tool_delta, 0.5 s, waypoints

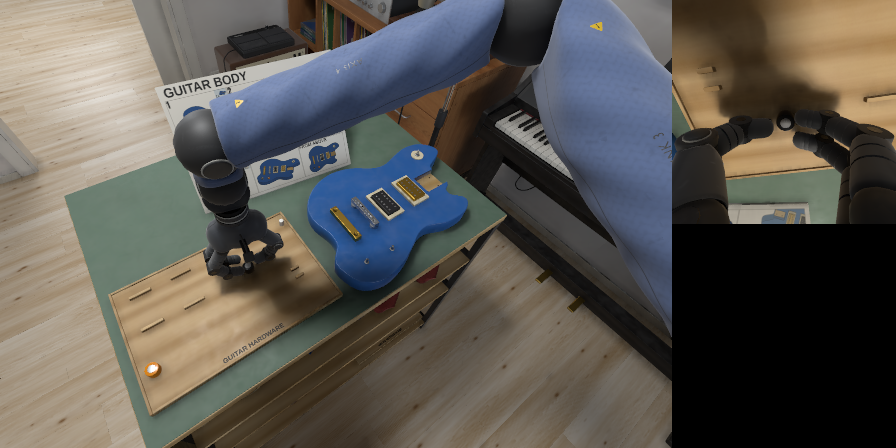R -157 669 375, 0 100 0, -92 1 -39, 23, tips 0 -24 159, 15 22 160, -15 22 160. Base. Camera 699, 4 81 59, 100 -5 0

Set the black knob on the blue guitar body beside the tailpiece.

R500500507500500500497t500502499i500500500m500499500 B500500500
